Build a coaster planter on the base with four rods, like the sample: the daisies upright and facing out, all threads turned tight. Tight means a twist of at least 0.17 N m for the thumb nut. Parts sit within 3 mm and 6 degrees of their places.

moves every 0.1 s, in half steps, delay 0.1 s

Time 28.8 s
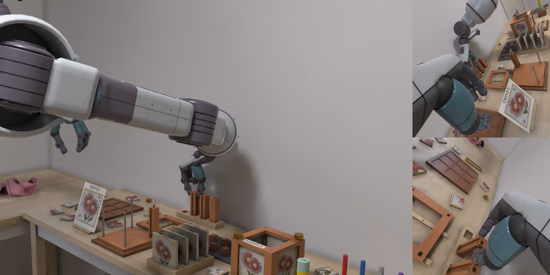C511 R494639714510599510429500570013t521534653i523582655m509554592e495556587 L386598704517599499402517507036t522470653i534414655m509414654e253548657

Ri501495500
Rt501503499i501495499
Rt501513496i502485495m500500497
R500498500t502522493i503478492m500499496
R500478500t502521494i503480493
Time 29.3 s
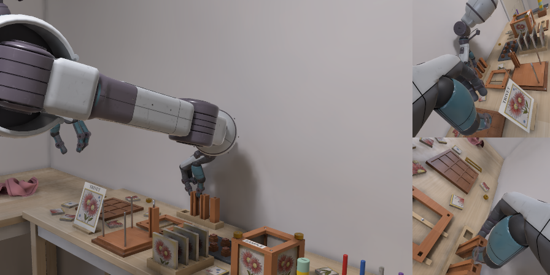C511 R494639714510599510429500570007t521538653i524576655m509554592e495556587 L386598704517599499402517507036t522470653i534414655m509414654e253548657

R497452500t502521494i503480493m500500496
R489424493500496500500m500500496e530454486
R477412480498488501500t503519494i503481493m500500496e537446479
R452410462500476500500t503518495i503482494m500500496e544450468
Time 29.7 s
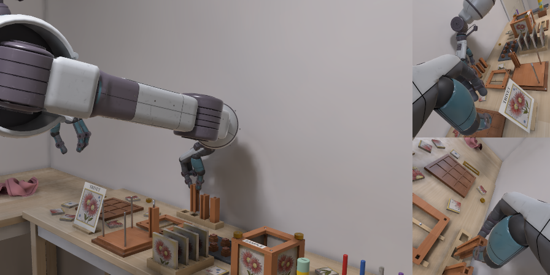C511 R493630714510599510428500570005t521539653i524575655m509554587e499550585 L386598704517599498402517507036t522470653i534414655m509414654e253548657

R428422444500464500500t503517495i503483495m500500496e542462462
R415426434498458501500t503516495i503484495m500500496e537466463
R413428431497456502500m500501497e528470471
R411438430498452501500t503514496i502485495m500501498e521476478
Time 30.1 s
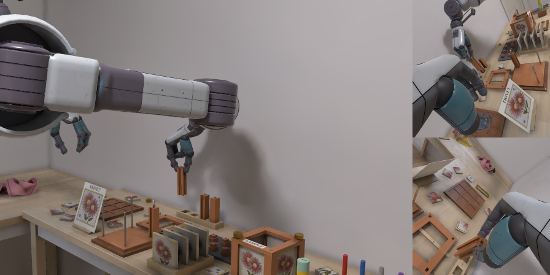C511 R480612703508599513414500552005t521539653i524576655m509553582e508541577 L386598704517599498402517507036t522470653i534414655m509414654e253548656

R409450429498448501500i502486495m500501498e512484486
R408470425497442502500t502513497m500502498e503496495
R408484425497438502500i502487496e497504505
R409496424497436502500t503515496i502485496e491510512
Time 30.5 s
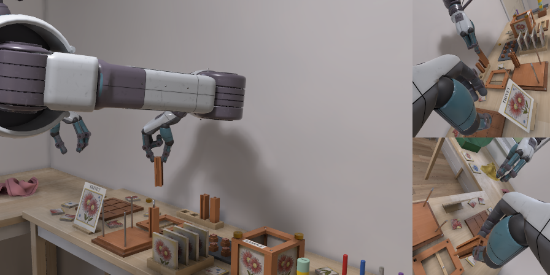C511 R461601688503599515401500517006t521539653i524576655m509555579e512537573 L386598704517599499402517507036t522470653i534414655m509414654e253548657

R409500424496434501500t503517495i502485495e486512518
R408502425497434500500t503516495e480508523
R409504427497434500500t502514496i502486495e478506527
R413502428496438501500t502513496i501487496e475504530
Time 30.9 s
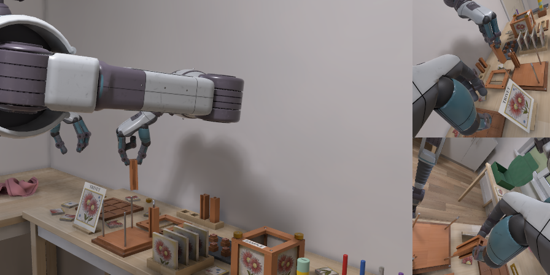C511 R441601672496599514405501470007t522539653i524576655m509556578e510538575 L386598704517599498402517507036t522470653i534414655m509414654e253548657

R420504434497442502500e474506531
R438502450498454501500t502515496i502485496e478502527
R457502465497468500500i502485495
R478502482497484500500
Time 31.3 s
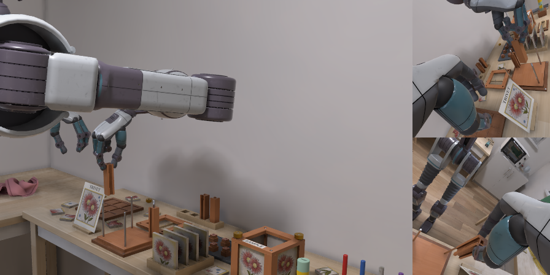C511 R425601658491599512424501435007t522539653i524576655m509556578e506539580 L386598704517599499402517507036t522470653i534414655m509414654e253548657

R493500495498494501500
hold
hold
R498506501498502501500
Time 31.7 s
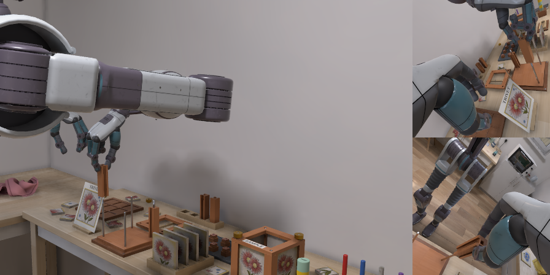C511 R422601656490599510430500429007t522538653i524576655m509556578e504539582 L386598704517599499402517507036t522470653i534414655m509414654e253548657

R497514502498502504500
R498516501
R500514500
R500512500
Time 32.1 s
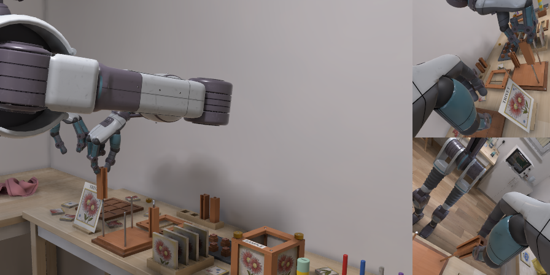C511 R422604656488599509429498430007t522538653i524576655m509556578e504542582 L386598704517599499402517507036t522470653i534414655m509414654e253548656

R500512500
hold
hold
Rt503517495i502484495
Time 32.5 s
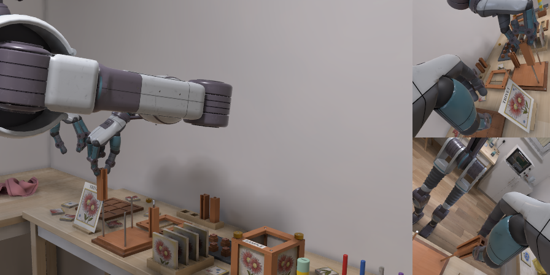C511 R422605656488599509429498430007t521538653i524575654m509556578e504543582 L386598704517599499402517507036t522470653i534414655m509414654e253548657

hold
hold
R500500500
R500494500
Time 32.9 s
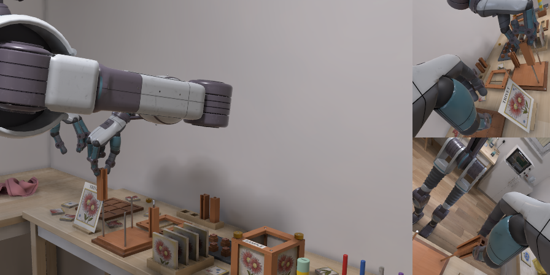C511 R422605656488599509429498430007t521539653i524576655m509556578e504543582 L386598704517599499402517507036t522470653i534414655m509414654e253548657

R500490500
R498488501
R500492500
R499496498t502515495i502485495
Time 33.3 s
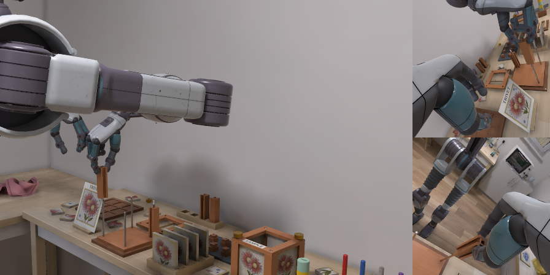C511 R422603656488599509429498430007t522539653i524576655m509556578e504542582 L386598704517599499402517507036t522470653i534414655m509414654e253548656

Re500492500
hold
Rt503516496i503484495
R500504500t503519495i503482494
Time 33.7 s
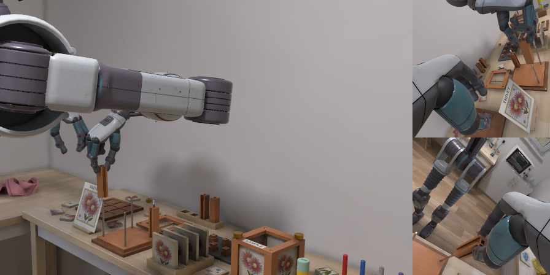C511 R422603656488599509429498430007t522539653i524576655m509556578e504541582 L386598704517599499402517507036t522470653i534414655m509414654e253548656

R504506502498500501500t503519494
R505508503498500504500
R505510503t503518494i503483494
R502508503t503517495
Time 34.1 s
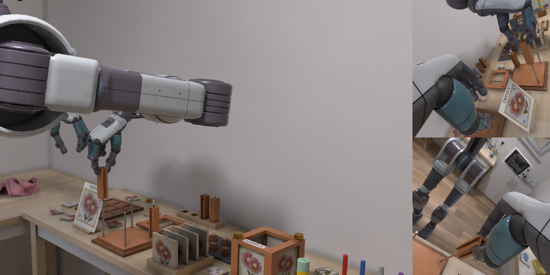C511 R422604656486599508429496430006t522539653i524576655m509556578e504542582 L386598704517599499402517507036t522470653i534414655m509414654e253548657

R501506502
R497504500
hold
hold
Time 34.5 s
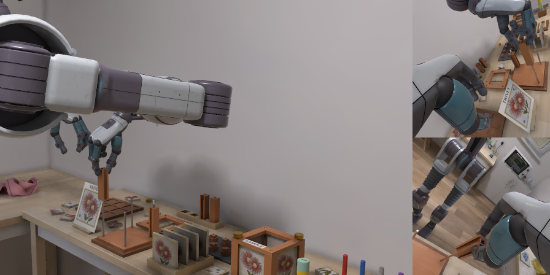C511 R422605656486599508429496430006t522539653i524576655m509556578e504543582 L386598704517599499402517507036t522470653i534414655m509414654e253548657

R499504498
hold
R500504497
hold
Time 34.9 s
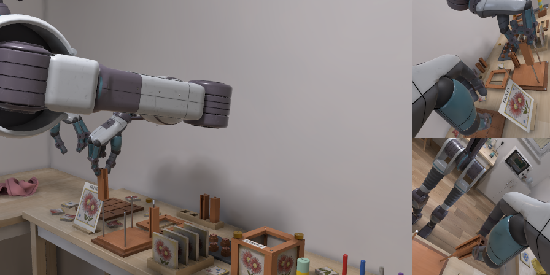C511 R422605656486599508429496430006t522539653i524576655m509556578e504543582 L386598704517599499402517507036t522470653i534414655m509414654e253548657

R503504500
hold
hold
R501506502
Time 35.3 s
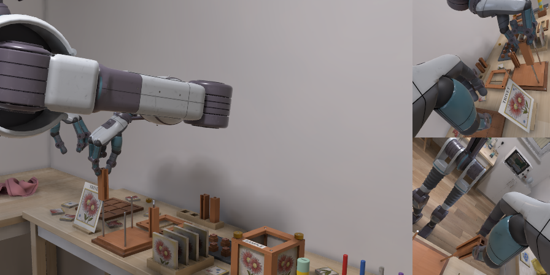C511 R423605656486599508429496430006t522539653i524576655m509556578e504543581 L386598704517599499402517507036t522470653i534414655m509414654e253548657

R500508500
R497510500t503518494i502482494
hold
hold
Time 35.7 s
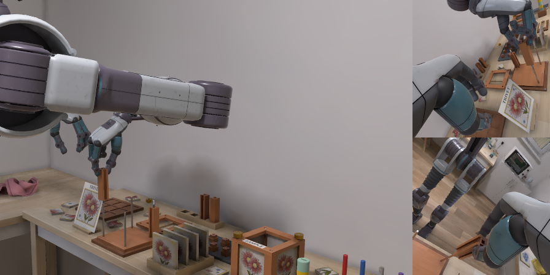C511 R422605656486599508429496430006t522539653i524576654m509556578e504543581 L386598704517599499402517507036t522470653i534414655m509414654e253548657

Rt503520494i503481494
Rt503521494i503480493
Rt504522493i504479492
R500502500i504479493
R500496500t504520494
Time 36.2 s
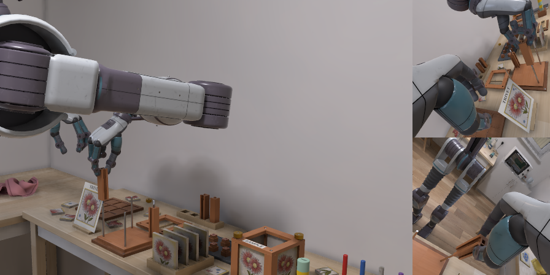C511 R422605656486599508429496430006t521539652i524576655m509556578e504543581 L386598704517599499402517507036t522470653i534414655m509414654e253548657

R500492500
R498488501
Rt503519494i502481493
Rt503518495i502482494
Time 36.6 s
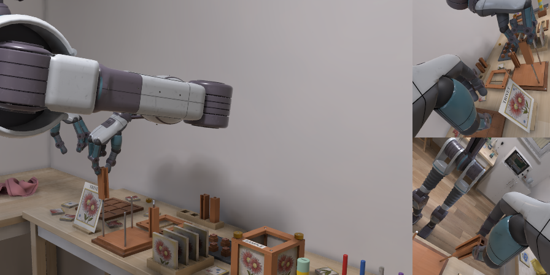C511 R422604656486599508429496430006t522539653i525576655m509556578e504543582 L386598704517599499402517507036t522470653i534414655m509414654e253548657

R500500500t503517495i502483494
hold
Rt503517495i502484495
R502504499500502503500
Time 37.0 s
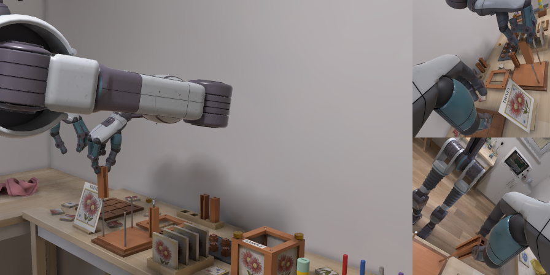C511 R422603656486599508429496430007t522539653i525575655m509556578e504543582 L386598704517599499402517507036t522470653i534414655m509414654e253548657

R502508499499502506500
Rt502516496
Ri502485495e501496502
hold
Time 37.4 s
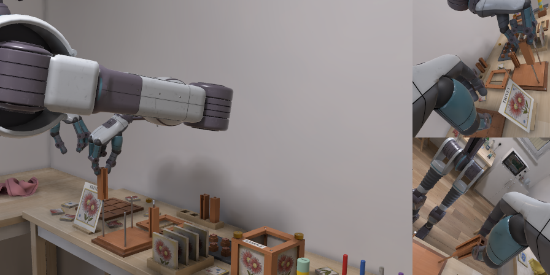C511 R422604656484598508428494430007t523539653i524576655m509556578e504544581 L386598704517599499402517507036t522470653i534414655m509414654e253548657

R500502500
R501506502t502514496i502486496
R501508502t502513496i502487496
hold
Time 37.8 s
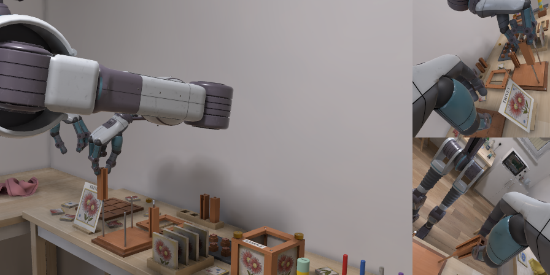C511 R422605656484598508428494430007t523539653i524576655m509556578e504544581 L386598704517599499402517507036t522470653i534414655m509414654e253548656

R498502501i501488496
R497500500
Ri502487496
R498502497t502514496i502485496
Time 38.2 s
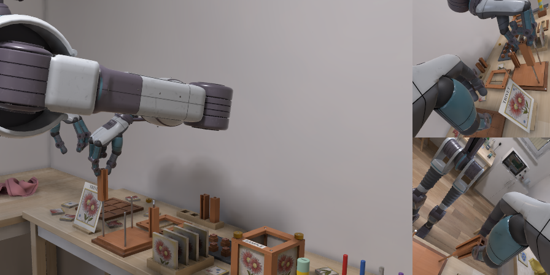C511 R422605657484598508428494430007t523539653i524576655m509556578e504544581 L386598704517599499402517507036t522470653i534414655m509414654e253548656

R500502497t502516495i503484495
hold
R503500498t502515496
Rt502514496i502485495
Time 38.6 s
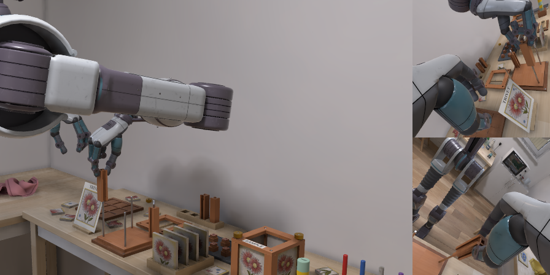C511 R422606656484598508428494430007t523539653i524576655m509556578e504544581 L386598704517599499402517507036t522470653i534414655m509414654e253548656

R503500500
R502500503t501513496i501486495
R500502503
R498504501
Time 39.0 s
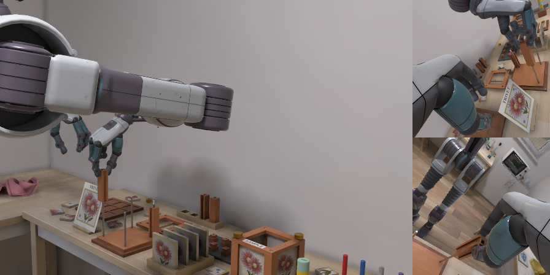C511 R423606656484598508429494430007t523539653i524576655m509556578e504544581 L386598704517599499402517507036t522470653i534414655m509414654e253548656

R497506500t502517495i502485495
Rt502519494i503483494
Ri503482494
hold
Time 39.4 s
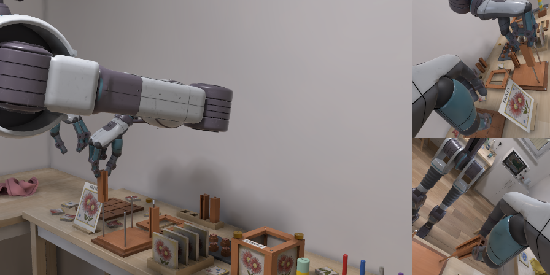C511 R422607656484598508428494430007t522539653i524575655m509556578e504545581 L386598704517599499402517507036t522470653i534414655m509414654e253548657

hold
R504504499500498503500
R507506499501498504500
R507510499501498504500
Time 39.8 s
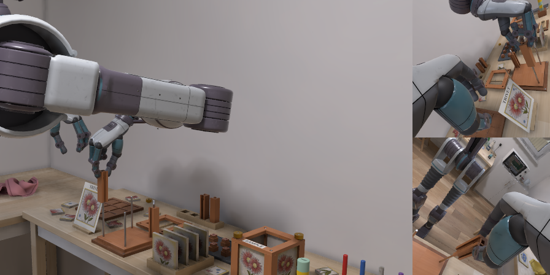C511 R423607656483598508429493430007t522539653i524575655m509556578e504545581 L386598704517599499402517507036t522470653i534414655m509414654e253548656

R506510501501500504500
R503512500
R502512499
R500508500
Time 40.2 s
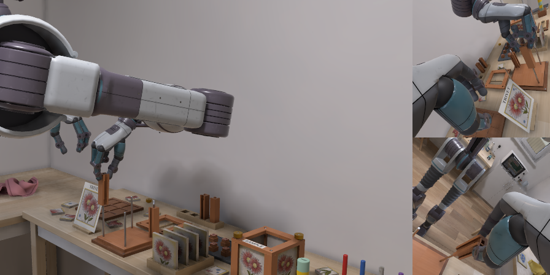C511 R424609656480598508429492430007t522539653i524575655m509556578e505548579 L386598704517599499402517507036t522470653i534414655m509414654e253548656

hold
hold
hold
R496512498499498496500e495492507
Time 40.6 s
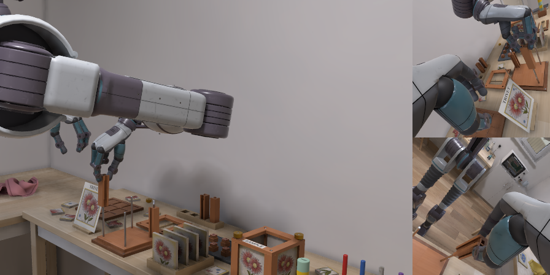C511 R424610656480598508429492430007t522539653i524575655m509556578e504549579 L386598704517599499402517507036t522470653i534414655m509414654e253548656

R492524499499498493500
R491534502499500493500
R496540501
R497544500500500497500
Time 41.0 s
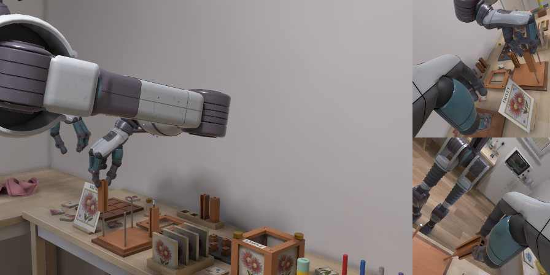C511 R422616656484598508429494429007t522539653i524575655m509556578e503549581 L386598704517599499402517507036t522470653i534414655m509414654e253548657

R500544500e496516501
R500544500e494518499
R502544499e494520499
R500544500e493522498
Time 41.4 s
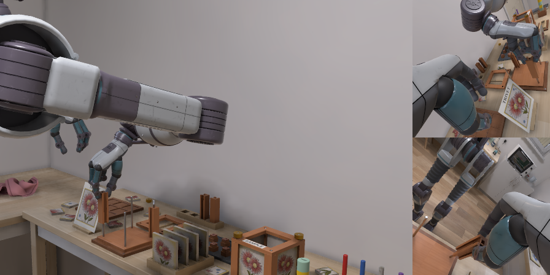C511 R422625656485599508430495429007t522539653i524575655m509556578e501553581 L386598704517599499402517507036t522470653i534414655m509414654e253548657

R500544500e493522498
R500536500e493518498
R500526500e496512498
R500520500e497508500
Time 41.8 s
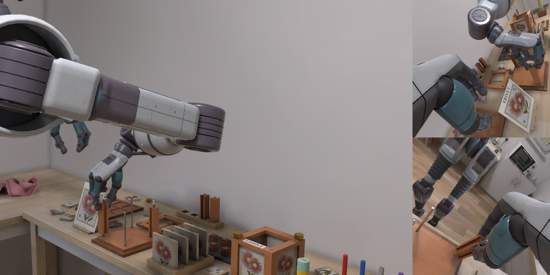C511 R422634656485599508430495429007t522539653i524575655m509556578e500558581 L386598704517599499402517507036t522470653i534414655m509414654e253548656

R499516498
R500508500
hold
hold
Rt502514496i502487496
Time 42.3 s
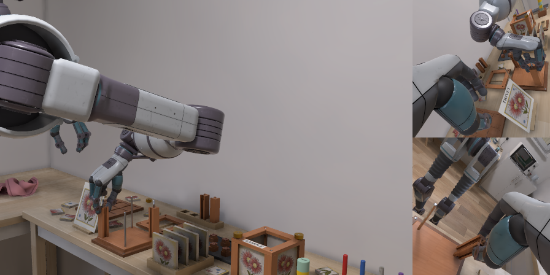C511 R422636656485599508429495429007t522539653i524576655m509556578e499559581 L386598704517599499402517507036t522470653i534414655m509414654e253548656

Rt501505499i501495499
Rt500499500i500501500
hold
Rt500499500
Rt500499500i500501500
Rt500497500i499502500
Ri499503500
hold
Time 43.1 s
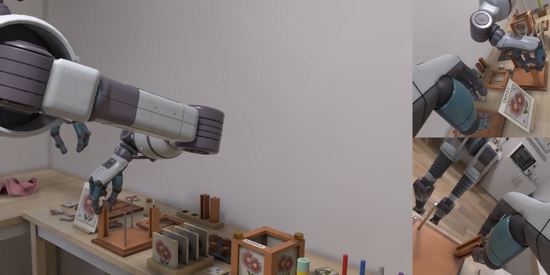C511 R422636656485599508429495429010t522536653i524578655m509556578e499559581 L386598704517599499402517507036t522470653i534414655m509414654e253548657

Ri500502500m500499506
R500496500i500502500m500497509
R500478500m499499510
R500454500m499500505
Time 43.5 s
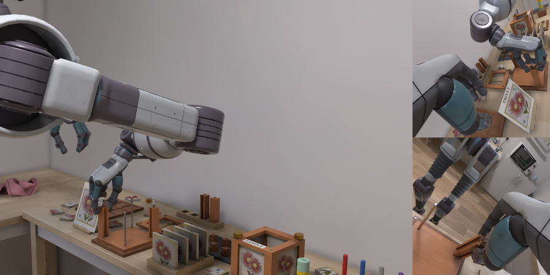C511 R422636656485599508429495429014t522534653i523581655m509555581e499559581 L386598704517599499402517507036t522470653i534414655m509414654e253548657

R504430502500504500500m500502504e516462498
R515422506500510500500m500500503e521456494
R547444524500532500500m500500503e531468475
R582478542500554500500m500500502e539488456
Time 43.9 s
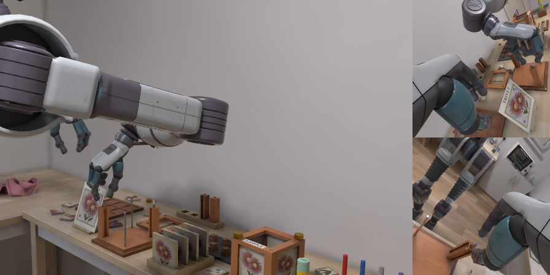C511 R424623657486599509427496432014t522534653i523583655m509555590e502552580 L386598704517599499402517507036t522470653i534414655m509414654e253548656

R606498554499570498500m500500502e542498447
R614502560499574498500e539496446
R614504560502576499500e536494449
R611504560502578499500e533492454
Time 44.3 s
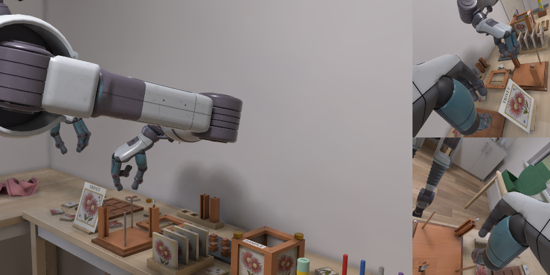C511 R444620667493599512404497471014t522534653i523583655m509555592e510550571 L386598704517599499402517507036t522470653i534414655m509414654e253548656

R612502562500578497500e527488461
R615504562500576497500e521484471
R614504563500576497500e517480479
R614504563500574497500e511478489
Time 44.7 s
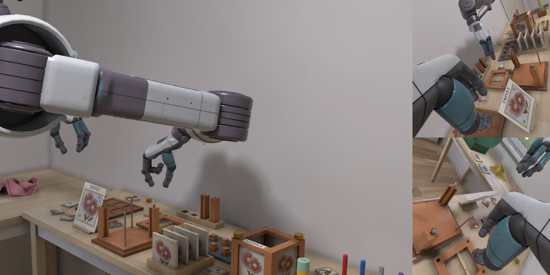C511 R468621680502599513404498527014t522534653i523583655m509554593e516547564 L386598704517599499402517507036t522470653i534414655m509414654e253548656

R608516565500564497500e498488507
R600524569502548496500e484500525
R587536572503528498500e466520547
R574550569503514498500e451536561
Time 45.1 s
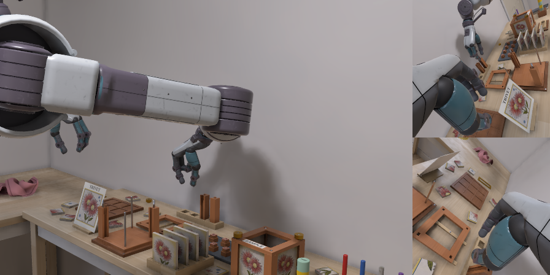C511 R491623694508599509425500567014t522534653i523582655m509554593e515545566 L386598704517599499402517507036t522470653i534414655m509414654e253548657

R552556553e452540556
R530558532500502497500
R513554513
R504540505
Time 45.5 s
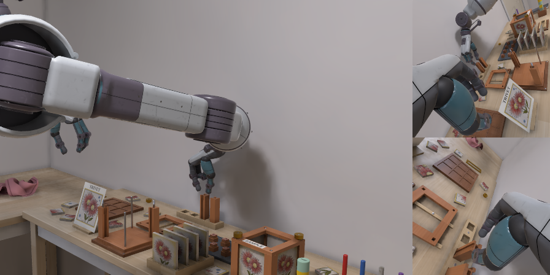C511 R502634705508599509430500571014t522534653i523582655m509554593e505553577 L386599704517599498402517507036t522470653i534414655m509414654e253548657

R500522500
R499512498
R500502500
hold
